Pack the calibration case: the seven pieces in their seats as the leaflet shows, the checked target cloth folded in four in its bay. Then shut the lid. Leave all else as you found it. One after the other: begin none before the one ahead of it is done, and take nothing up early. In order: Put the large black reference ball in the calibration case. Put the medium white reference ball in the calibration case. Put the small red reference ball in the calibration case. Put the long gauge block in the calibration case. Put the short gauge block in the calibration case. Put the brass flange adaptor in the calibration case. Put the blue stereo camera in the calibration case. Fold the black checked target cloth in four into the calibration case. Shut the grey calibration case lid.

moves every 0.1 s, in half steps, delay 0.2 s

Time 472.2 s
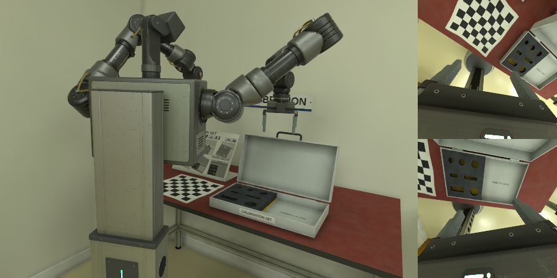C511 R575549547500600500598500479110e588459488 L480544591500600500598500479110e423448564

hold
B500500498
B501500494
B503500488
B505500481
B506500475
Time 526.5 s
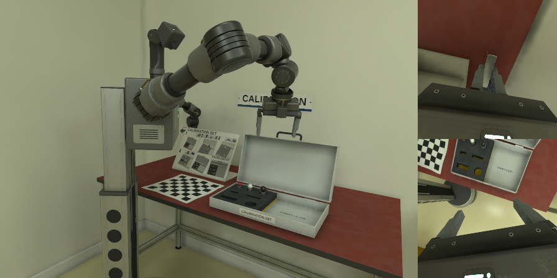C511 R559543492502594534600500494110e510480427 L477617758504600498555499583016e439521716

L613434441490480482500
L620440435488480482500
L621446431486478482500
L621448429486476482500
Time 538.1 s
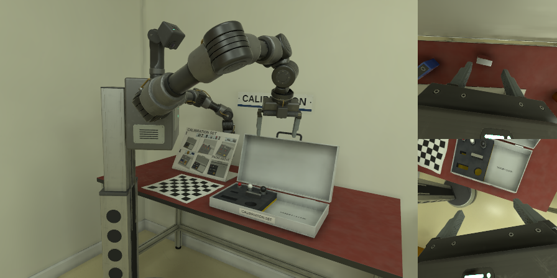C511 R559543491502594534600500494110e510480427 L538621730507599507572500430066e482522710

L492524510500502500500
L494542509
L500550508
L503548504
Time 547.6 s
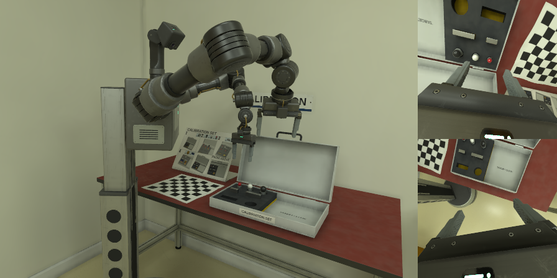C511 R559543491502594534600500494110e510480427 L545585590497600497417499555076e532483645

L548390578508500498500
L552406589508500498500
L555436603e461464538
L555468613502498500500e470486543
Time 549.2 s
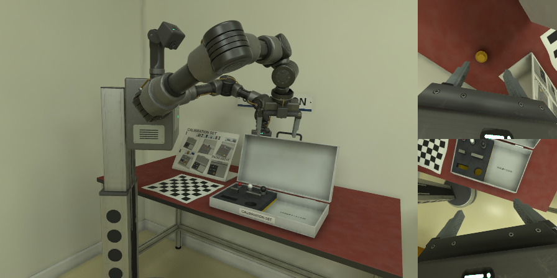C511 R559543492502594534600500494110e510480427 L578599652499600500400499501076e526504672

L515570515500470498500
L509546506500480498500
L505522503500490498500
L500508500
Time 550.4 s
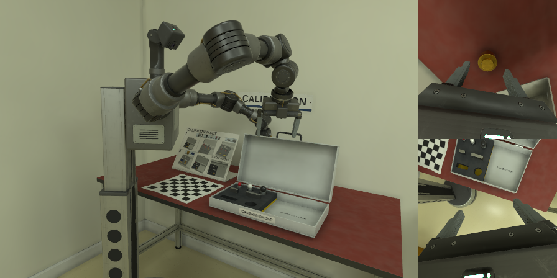C511 R559543492502594534600500494110e510480427 L582625658500600500405500469076e530523669

L500538500
L500520500
hold
hold
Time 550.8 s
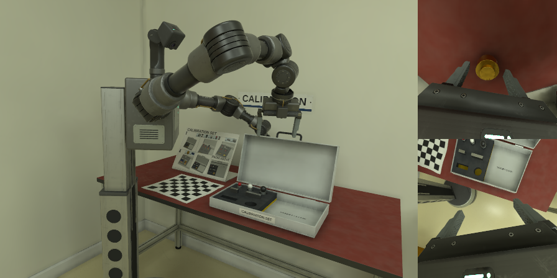C511 R559543492502594534600500494110e510480427 L582634658500600500405500469076e531530666

L498500500500498500464
L500500500
hold
hold
hold
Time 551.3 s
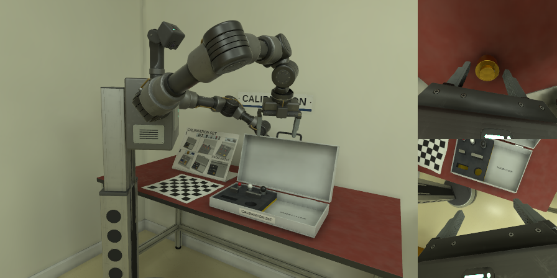C511 R559543492502594534600500494110e510480427 L582634658500600500405500468059e531531666

hold
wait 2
L500486498
L501470496
L506438489502500498500e498452511
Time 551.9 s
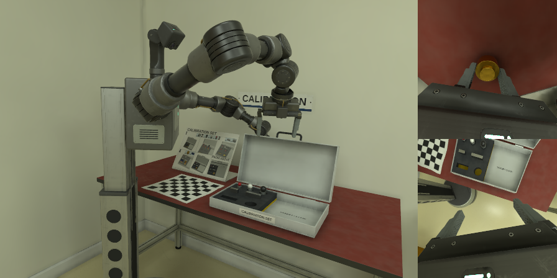C511 R559543492502594534600500494110e510480427 L582634658500600500405500469050e531531666

L505410483e496434513
Re500502498 L505384475499500496500e492420520
L502376471499500494500e487416519
L503370465498502492500
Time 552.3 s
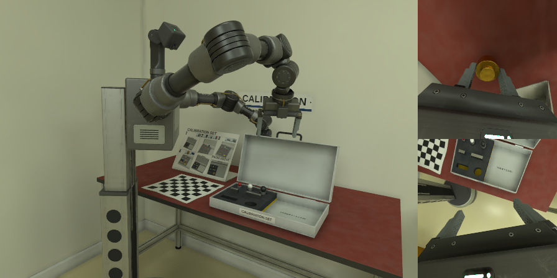C511 R559543492502594534600500494110e510480427 L583622655501600500405501469050e530523668

L500370461498502492500
L499366455498500492500
L498364449500500492500
L497360445500500490500e484418491
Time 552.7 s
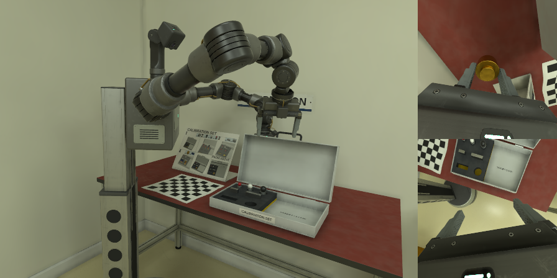C511 R559543492502594534600500494110e510480427 L584597648506600499405505469050e527507672

L495358442498500490500e480404482
L490360439498500490500e478400474
L487366433498500492500e477400464
L479384427497498496500e480416461
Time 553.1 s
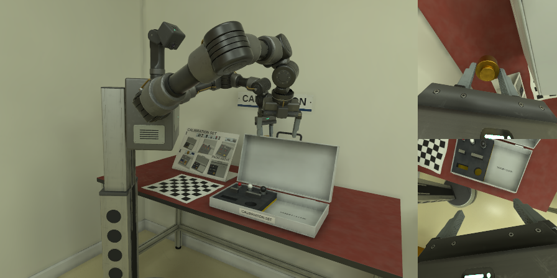C511 R559543492502594534600500494110e510480427 L583570638512599499406511469050e524491671

L472406420496498499500e483424454
L463438407496500503500e490440451
L455470397497500505500e504462446
L454500381499502504500e520484439
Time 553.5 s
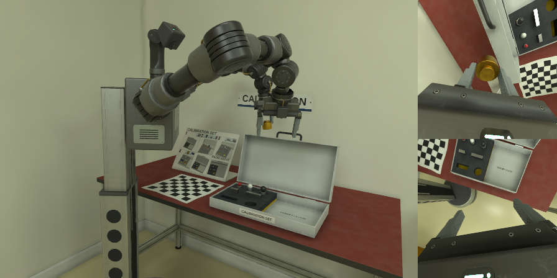C511 R559543492502594534600500494110e510480427 L578549623515599497406513468050e520473663

L455524374501504504500e531500431
L459552378503506504500e540518425
L461574385e546534422
L465592395501502504500e548548421
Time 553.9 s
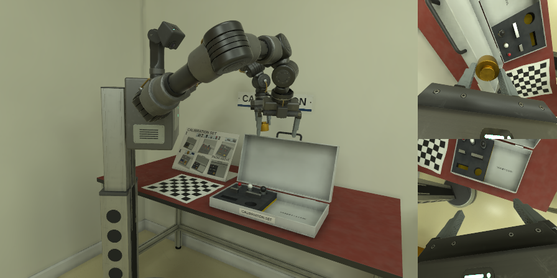C511 R559543492502594534600500494110e510480427 L569551599512599497405510470050e523469651

L467598405501502504500e547558419
L468606412501502504500e545568418
L469608416501500504500
L472608420501498506500
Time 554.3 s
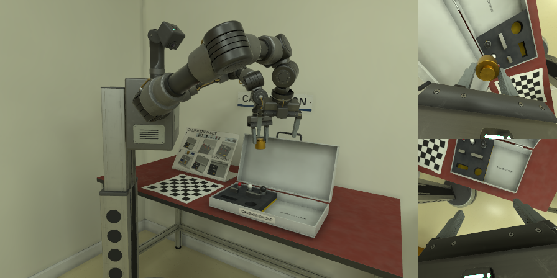C511 R559543492502594534600500494110e510480427 L562570578509600499404508472050e532478635

L472606422
L473600428501500504500
L475596434501500504500
L480586441501498504500
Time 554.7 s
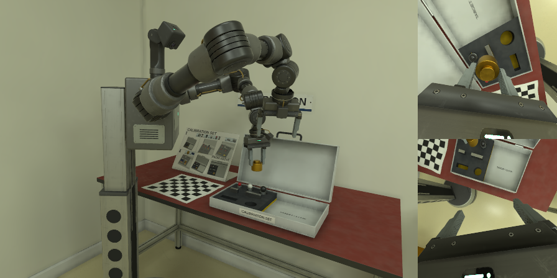C511 R559543491502594534600500494110e510480427 L557593562506600499404505471050e539494618

L481580445501498504500
L482572451501498504500
L483562456499498504500
L487548468
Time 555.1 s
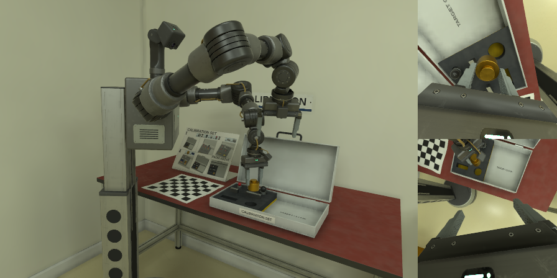C511 R559543491502594534600500494110e510480427 L553611550502600500405502470050e541510604

L491530477
L494512489500500500500
hold
hold
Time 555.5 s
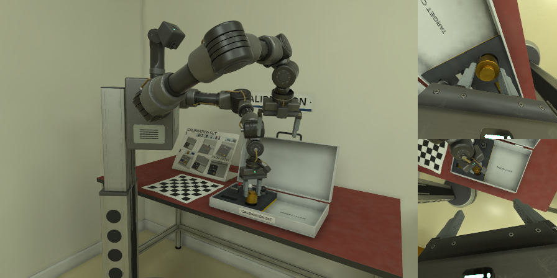C511 R559543491502594534600500494110e510480427 L550621543500600500405500469050e539520596

L500496502
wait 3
L498502502
L499508504
L499512504
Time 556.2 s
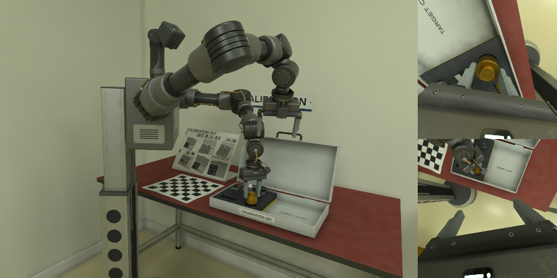C511 R559543491502594534600500494110e510480427 L550621543500600500405500469050e539520595

L500512502
hold
L500500500
hold
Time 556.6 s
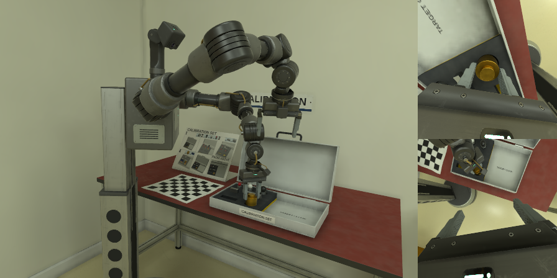C511 R559543491502594534600500494110e510480427 L550624544500600500405500469050e539522595

hold
hold
L500504500
L500514500
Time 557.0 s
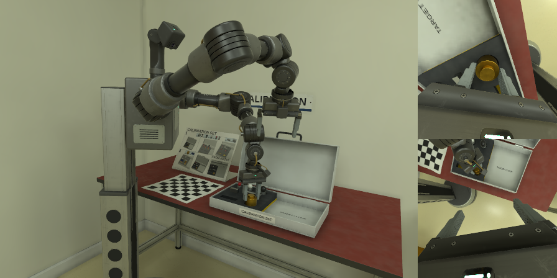C511 R559543491502594534600500494110e510480427 L550624544500600500405500469050e539523595

L500520500
L500520500500500500513
L500512500
Le499498496
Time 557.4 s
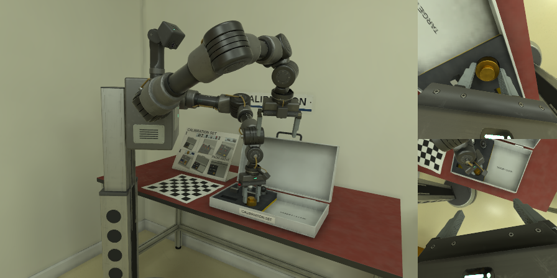C511 R559543491502594534600500494110e510480427 L550628544500600500405500469050e539525595

L498502500
hold
hold
hold
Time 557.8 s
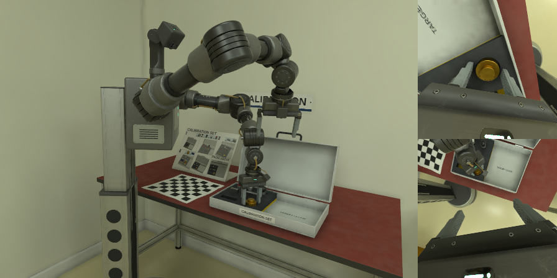C511 R559543491502594534600500494110e510480427 L550629544500600500405500469063e538526594

L500486498
L502468498
L506440501
L506416509500498500500
L507396523e507416535
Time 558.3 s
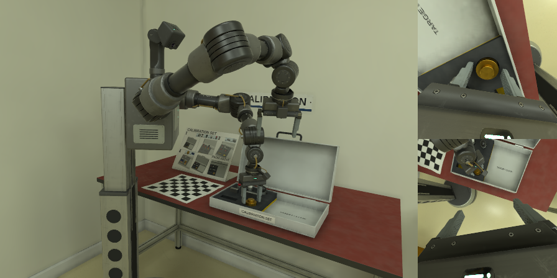C511 R559543491502594534600500494110e510480427 L550626543500600500405500469063e539524594

L505388538500498500490
L503384555
L499384566498498502500
L499386578
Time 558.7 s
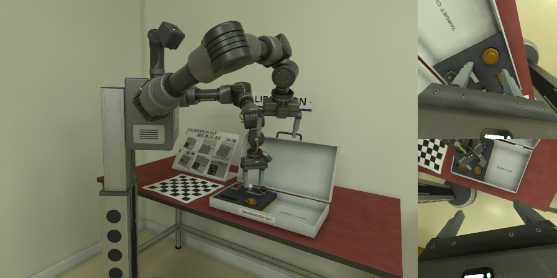C511 R559543491502594534600500494110e510480427 L552607547501600500405501468063e540509601

L499388586500498502500e484414593
L499392596500498502500e475416599
L502398602500496502500e468424604
L508408613500496502500e457422602
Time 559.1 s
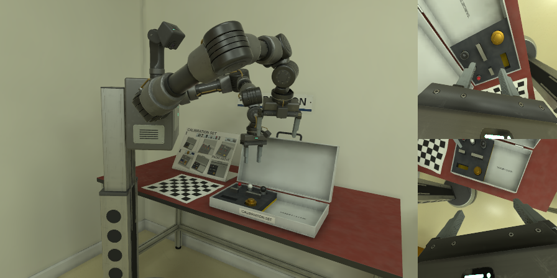C511 R559543492502594534600500494110e510480427 L552581565501600499406500467053e537488624

L514418622500494502500e449426602
L521432628498494502500e447446604
L527446633498492502500
L536460638498492502500
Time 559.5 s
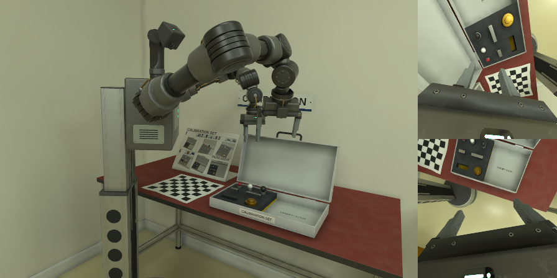C511 R559543491502594534600500494110e510480427 L553565584500600499406500465053e531476640

L539472637500490502500
L543488636501490504500e468502564
L548498637500490502500e472506554
L546508640500490502500e479514547
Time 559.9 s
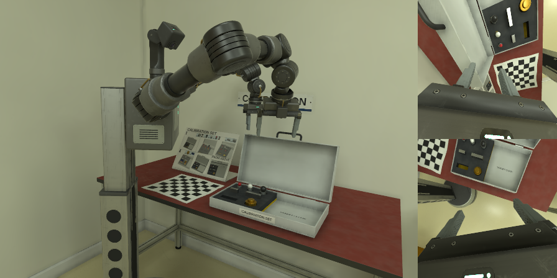C511 R559543492502594534600500494110e510480427 L560556612499600497409498459053e521473660

L542516640500490502500e484520542
L534526640502492502500e487524539
L528534639502492500500e489528539
L516546640502492500500e488536541
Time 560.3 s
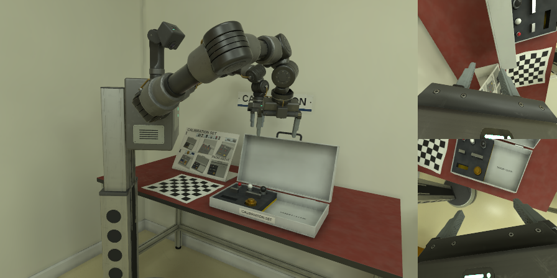C511 R559543491502594534600500494110e510480427 L570557643497600496412495453053e516476672

L503558636e485546548
L489570629504496497500
L477580623
L463586613504496497500
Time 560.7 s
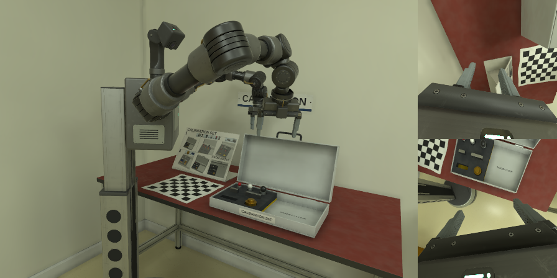C511 R559543491502594534600500494110e510480427 L572565667497600496414495449053e514482679

L450586606504494497500e454564566
L437582602504486499500e442566569
L424576599504480499500e436560566
L415570594502474502500e430558561
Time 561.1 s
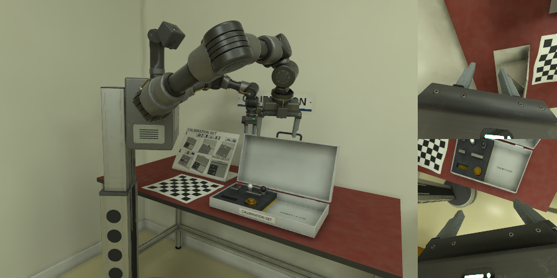C511 R559543492502594534600500494110e510480427 L565582690498600497415497447053e507494691

L406564592502468502500e425552556
L399558587503462504500e418546551
L392554583503456504500e413538546
L387550579503452504500e412540540
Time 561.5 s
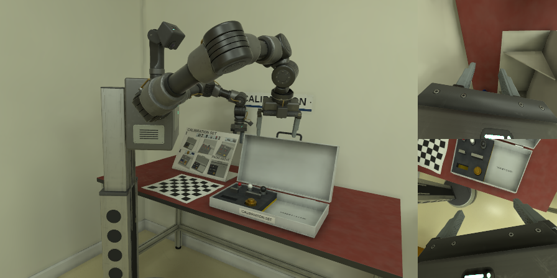C511 R559543492502594534600500494110e510480427 L549597710498600499426497433053e493506704

L387546576503452505500e413544536
L388544573503452505500e420538526
L393542568503454505500
L401538565503456505500
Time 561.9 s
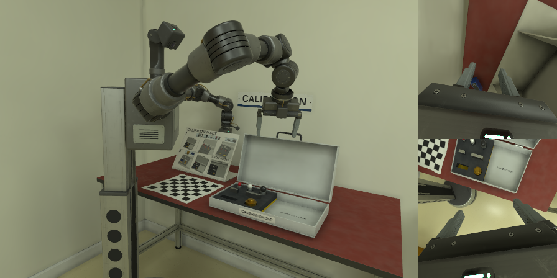C511 R559543492502594534600500494110e510480427 L527607727495600499451497413053e476514712

L410536561505458505500
L418536557505460503500
L429532551503462504500
L449524539503472504500
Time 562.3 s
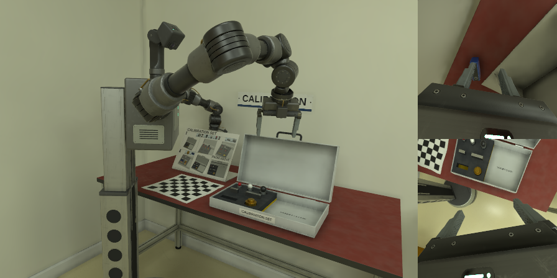C511 R559543492502594534600500494110e510480427 L504616742492600500485498401053e461521715

L468516525503480504500
L486508511
L495502503
hold
